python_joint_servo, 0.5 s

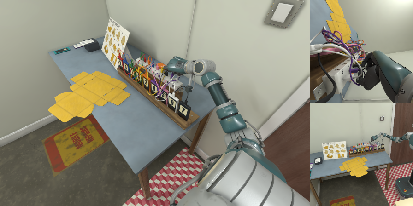R joints 2 48 30 91 66 -52 -64, 546 -562 999, 54 -41 -74, 80 51 30, 5, tips 18 33 106, 18 61 108, 6 44 74, -9 41 65, -21 39 59. Torso joints 722. Base. Head -41 46. Camera 112 -59 1444, 52 -45 -72, -66 -75 0
arm.servo_j([0.039, 0.842, 0.516, 1.588, 1.147, -0.904, -1.119])
arm.gripper.move(0.005)
arm.move_thumb(0.018, 0.033, 0.106)
arm.move_index(0.018, 0.061, 0.108)
arm.move_middle(0.006, 0.044, 0.074)
arm.move_ring(-0.009, 0.041, 0.065)
arm.move_little(-0.021, 0.039, 0.059)
torso.move(0.722)
base.move(0.000, 0.000, 0.000)
head.move(-0.719, 0.806)

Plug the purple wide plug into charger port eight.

arm.servo_j([0.049, 0.860, 0.375, 1.719, 0.651, -0.930, -0.902])
arm.move_thumb(0.017, 0.032, 0.107)
arm.move_ring(-0.009, 0.041, 0.066)
arm.move_little(-0.021, 0.040, 0.059)
